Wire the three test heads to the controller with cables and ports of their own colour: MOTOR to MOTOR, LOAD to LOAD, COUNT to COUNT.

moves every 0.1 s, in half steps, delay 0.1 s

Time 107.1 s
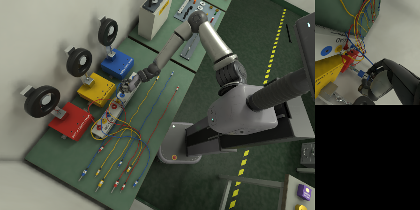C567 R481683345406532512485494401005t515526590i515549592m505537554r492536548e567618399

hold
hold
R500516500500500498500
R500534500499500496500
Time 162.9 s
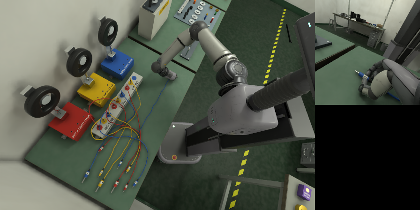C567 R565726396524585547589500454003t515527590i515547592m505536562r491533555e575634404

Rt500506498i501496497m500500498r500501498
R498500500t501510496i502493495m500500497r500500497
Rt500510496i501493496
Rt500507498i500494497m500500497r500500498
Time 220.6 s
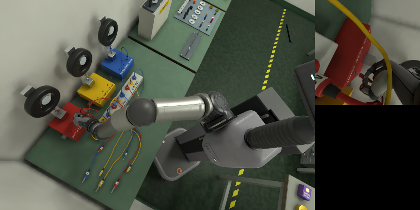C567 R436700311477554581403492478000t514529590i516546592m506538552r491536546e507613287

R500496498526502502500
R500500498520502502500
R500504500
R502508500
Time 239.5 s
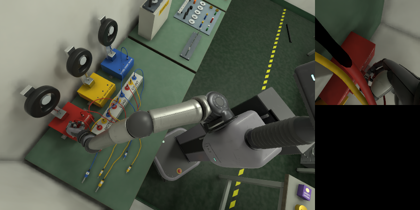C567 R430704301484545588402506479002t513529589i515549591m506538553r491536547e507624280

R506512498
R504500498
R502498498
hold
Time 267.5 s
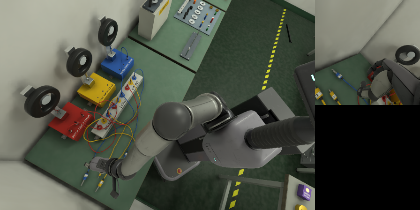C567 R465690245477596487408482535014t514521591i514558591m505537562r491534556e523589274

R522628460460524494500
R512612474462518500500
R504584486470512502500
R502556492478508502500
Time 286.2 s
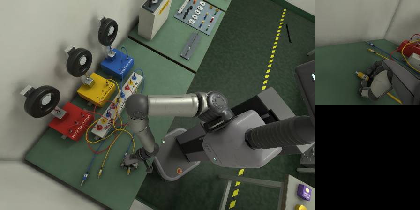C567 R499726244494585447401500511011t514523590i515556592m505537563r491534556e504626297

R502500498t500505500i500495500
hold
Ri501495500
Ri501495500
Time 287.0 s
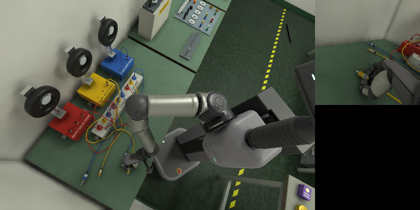C567 R499726244494585447401500511003t515527590i516549592m505537563r491534556e504626297

Rt500506497i501494497r500500497
Rt500503499i500497499m500500497
Rr500500498
R500494498m500500497r500500498
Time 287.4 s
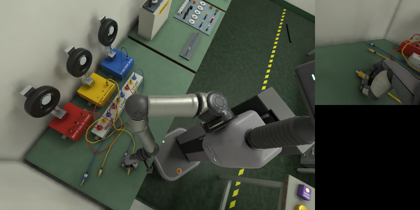C567 R499726244494585447401500511002t515527590i515547591m505537559r491534553e504627297

R502476500502500502500i501496498r500500498
R500452500504498502500
R498422506512498502500m500500498r500501498
R494398514522496502500
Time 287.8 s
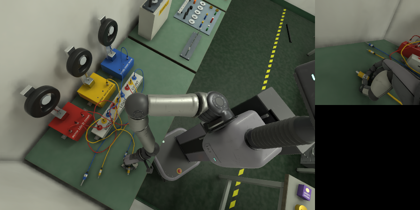C567 R498723244494585448401499511002t514527590i516548591m505537556r491534551e504624297

R484382528534494504500
R474378542544494505500t501504498m500501499r500501499
R457388560550494507500t501505498i501495498m500501499r500501498e562350507
R445404575554496507500t501506498i501494497m500501498e570366501
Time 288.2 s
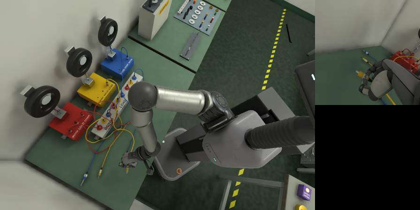C567 R496707248493592460400496508003t515527590i516547591m505537555r491535549e508605299

R433420587554498509500t501507498i501493497
R425430595554498509500t501508497i501493496
R419434599554498509500t501509496i501492495
R417438599554498509500
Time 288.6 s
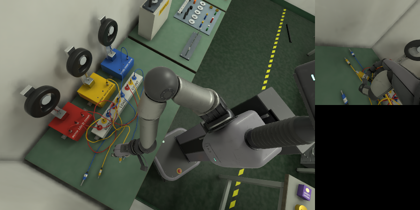C567 R486694261490599487401491504002t515528590i516547591m505538553r491536547e519586298

R419440601554498509500
R423442603554498509500i502492496
R427446607554498509500e533478450
R431448611554496509500e523490456
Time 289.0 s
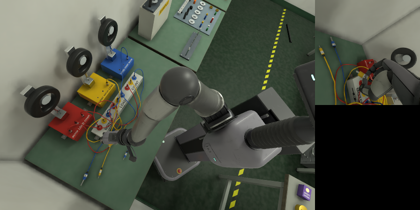C567 R474685278486598515401486499002t515528590i516547591m505538553r491536547e527577292

R439454617554494507500e510498466
R447458621556492505500e502506474
R457466628556492503500
R466472636554490503500
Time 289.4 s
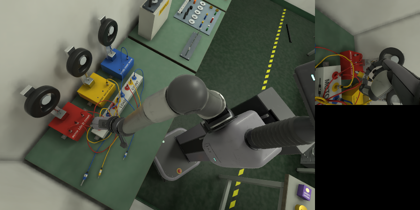C567 R463678297482589542402484492002t514528590i518547592m505538553r491536547e530576286

R478480642554488501500
R488486648552486499500
R496490652552486497500
R500494650550486497500e465524552
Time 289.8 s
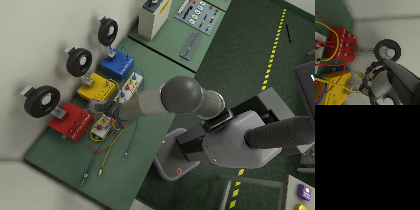C567 R458674319478574564403487482002t514528590i518547592m505538553r491536547e527579288

R496496636548488499500e463530548
R491498616542490498500
R489498586532492500500t502507497i499493496
R489498558524496500500t502506498i499494497
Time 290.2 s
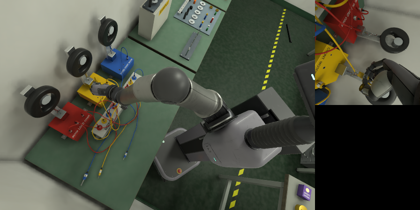C567 R457673341474556579404495473002t514528590i518547592m505538553r491536547e522583295

R494498532t502503499i499497498
hold
Rm500500501
hold
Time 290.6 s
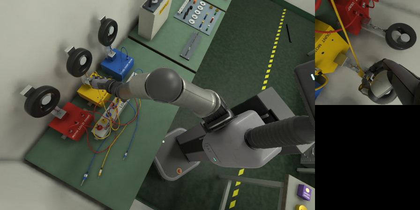C567 R455673349473548584405497470003t516527590i516547592m505538553r491536547e519586297

hold
hold
R502522498502500500500
R502544498506500500500
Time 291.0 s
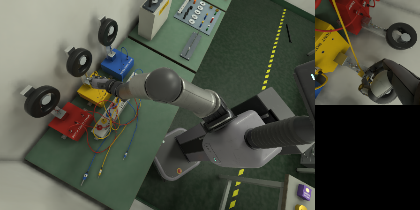C567 R455673349473547584404498470003t516527590i515548592m505538554r491536547e519586297

R500568500510500500500
R498580498512500498500
R500586498512502498500
R502586498512502498500
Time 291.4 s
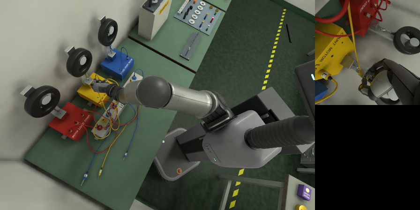C567 R455683349473543586404499470003t516527590i515548592m505538554r491536547e514594295

R504578500e468578498
R502568500506500500500e476566504
R502554500504500500500
R502542500
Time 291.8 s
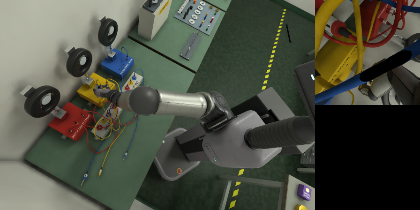C567 R455695349474539588404501471003t516527590i515548592m505538554r491536547e508606294

R502526498
hold
hold
hold
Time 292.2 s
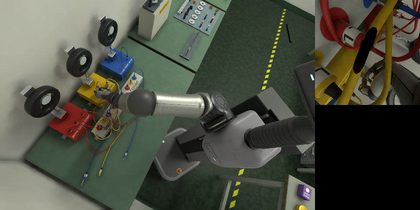C567 R455699349474539589404502471003t516527590i515548592m505538554r491536547e507611294

hold
R502502498
R502506498500500498500t499504498r500500501
R504510498
R504512498
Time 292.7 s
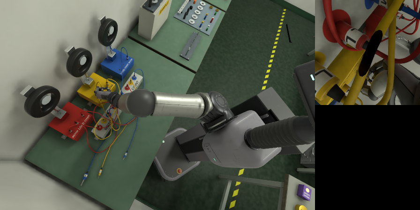C567 R455700349474539589404502471003t515527590i515548592m505538554r491536548e507612294

R504514498
R504512498
R504510500
R502506500i501495498
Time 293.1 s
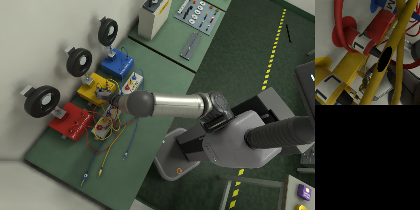C567 R456702349474539589404502471003t514528590i515548591m505538554r491536548e506613294

Rt501505498i501494497r500500499
Rt501506498i501493497m500500499
Rt502507497
Rt502508497i501492496
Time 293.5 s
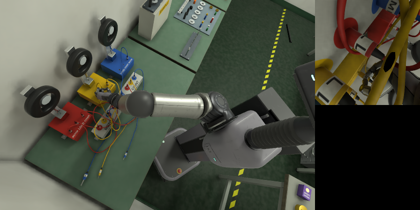C567 R455702349474539588404502471002t514528590i515547591m505538553r491536547e506614294

Rt502511495i502490494
R504508502t504518490i504483488m500500501
R504514504t504522486i505479483
R508520504
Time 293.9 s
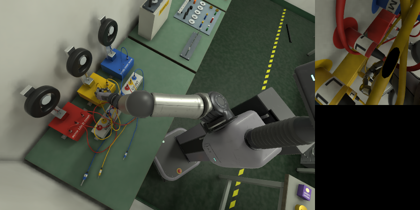C567 R455702349474539588404502471001t514529589i516547591m505538553r491536547e506614294

R510524504t505522486i505478483m500500499
R510526502
R510526502i506478482
hold
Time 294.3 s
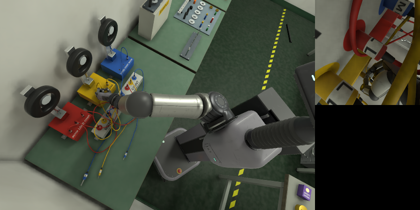C567 R455704350474538589404501471000t513530589i515548592m505538553r491536547e506616295

hold
R506510500
R504498500
R502496500
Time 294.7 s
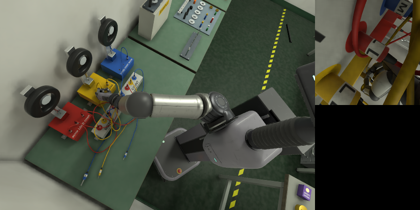C567 R455704350474539588404501471000t512530589i515548592m505538552r491536547e505617295

hold
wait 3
Rt502512494i503487493
R504498500t499500500i500499500
R502496500t500498500i500501500
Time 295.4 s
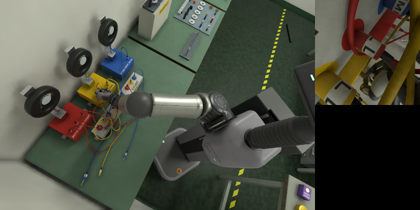C567 R455704350474539588404502471000t513530589i515548592m505538552r491536547e506616294

R502494500t501497500i500502500
R504482492t501497500i500503499
R508472482t500494500i499507499m500499502r500499502
R510466476i499507499m500500505r500499504
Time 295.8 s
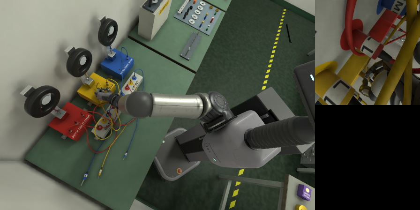C567 R455703349475539588404503471005t514527589i515551592m505538552r491536547e506615294

R510468476t500497501i499504500m500500505r500499505
R506478482t501500501i500501500m500500505r500499505
R504488490m500500504r500499504
Rm500499504
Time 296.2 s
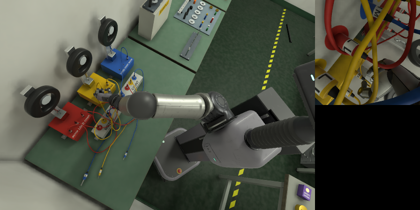C567 R457699346475539589404503471012t514522590i514557591m505537558r491534553e507610292

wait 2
Rm500500501
R502494498
R504474494
R506446488e516452498
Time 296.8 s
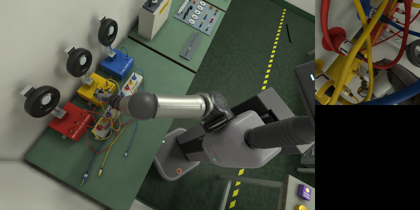C567 R457698346475539589404503471011t514523590i514557591m505536562r491534555e507610291

R508412474496500502500
R512390458490502502500
R515398436476502504500
R517422416464504504500
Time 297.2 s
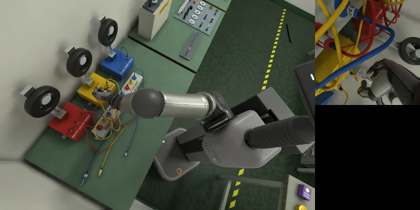C567 R457688342474540588404502471011t514523590i514557591m505536562r491534555e511599290

R515452402454504503500
R513470396450504505500
R513480394446504505500e542444522
R513486394446504505500e536454528
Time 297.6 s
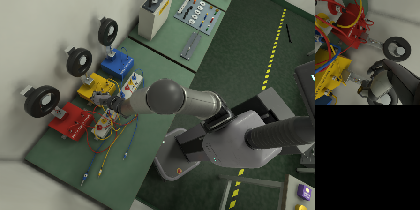C567 R460679329475558578404494474011t514523590i514557591m505536562r491534555e520585289

R513490394446506503500e530462532
R511496394446506501500
R511502394446506499500
R509510394446504497500
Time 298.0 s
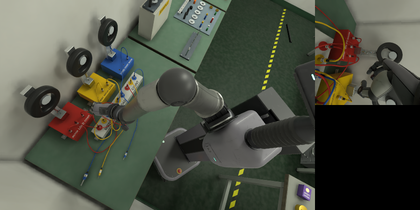C567 R461678312475577559403485480011t514523590i514557591m505536562r491534555e525579293

R507516392446506497500
R507524392446506495500
R505532392446506493500
R505538392446504491500
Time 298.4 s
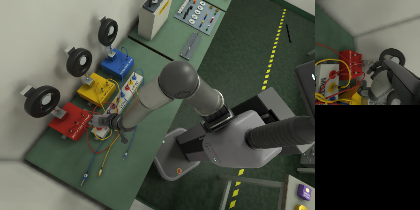C567 R462681295478591536403481487011t514523590i514557591m505536562r491534555e526578297

R503544394446504489500
R501548394446504487500
R501552394446504485500
R501556394446504485500
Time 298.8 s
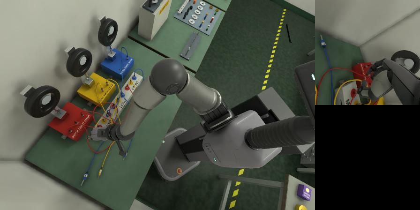C567 R463688278484598509401484495011t514523590i514557591m505536562r491534555e520584302

R501560396446504485500
R501564400446504485500
R501574410446504487500
R501582424448506489500
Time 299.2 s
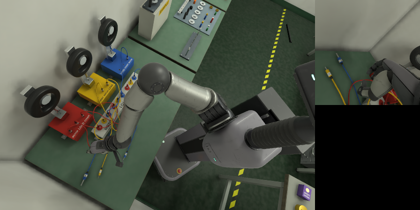C567 R463697260492598481400492501011t514523590i514557591m505536562r491534555e513595306

R501590446452506491500
R498588466456506493500
R500574484466506496500
R500554494476504498500
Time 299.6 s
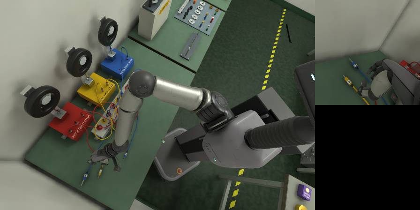C567 R463710249496590457400498505011t514523590i514557591m505536562r491534555e507614312

R502532498486502500500
hold
hold
hold
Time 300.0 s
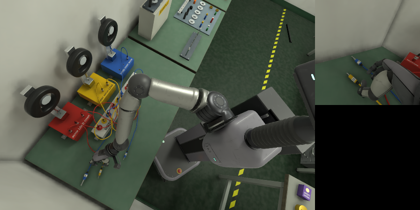C567 R463717248496585448400500507011t514523590i514557591m505536562r491534555e506624315

hold
hold
R500506490500506500500t500501500i500498500
R500516480500514500500t501505498i501495498m500500498r500500499
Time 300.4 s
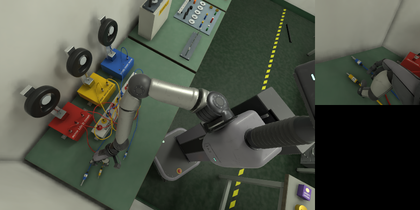C567 R463717248496585447400500507011t514523590i514557591m505536562r491534555e506625316

R502526470500520500500t500502499i500498499m500500499r500500501e490526460
R502530464500524500500t500499501i500501501m500500501
R502532468500522500500t500498501m500500501
R500530474500516500500i500501501
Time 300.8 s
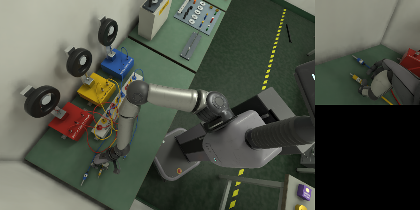C567 R463721244491585448401500517009t515525590i515555591m505536562r491534556e505627311

R500526482500510500500
R500522488
R500514492
hold
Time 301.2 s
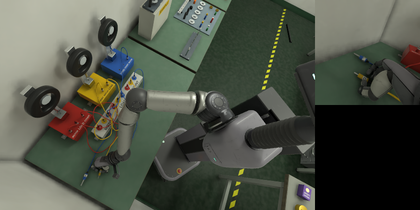C567 R462725241488585448403500522009t515524590i515555592m505536562r491534556e504631305

hold
hold
Rt500504500i500496500
R502500498t500505500i500495500
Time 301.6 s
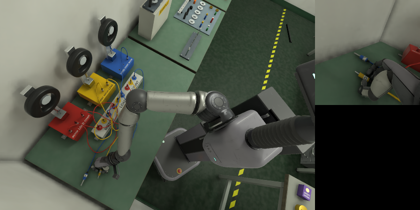C567 R462726241488585448403500523009t515524590i515555591m505536562r491534556e504632304

hold
R502500500i501495500
Ri501495500
Ri500495500
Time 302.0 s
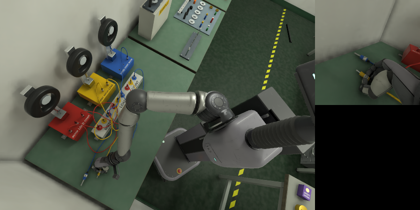C567 R462726241488585448403500523002t515529590i515549592m505536562r491534556e504632304

Rt500500499i500498499
Rt500504498i501494497m500500498r500500498
Rt501508496i502492495m500500497
Rt500507497i501493497r500500497
